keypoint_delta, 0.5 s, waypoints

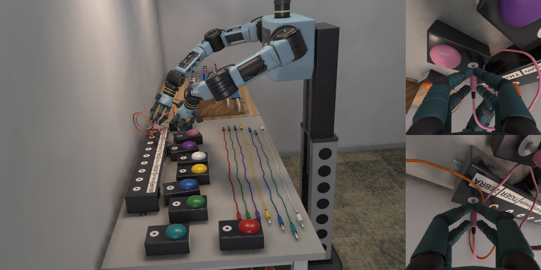R -269 584 1640, -50 82 -30, 51 0 -86, 0, tips 19 -7 130, 19 6 130, -19 13 131, -19 -13 131. L -148 605 1598, -39 85 37, -70 -1 -72, 0, tips 19 6 130, 19 -7 130, -19 -13 131, -19 13 132. Base. Camera 705, -3 38 92, 100 8 0

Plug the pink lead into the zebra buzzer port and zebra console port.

R500508500495500509506500490t500492501i500509501m500503500r500497500 L501508500491499492506499507t500509500i500492500m500497499r500502499 B500500500
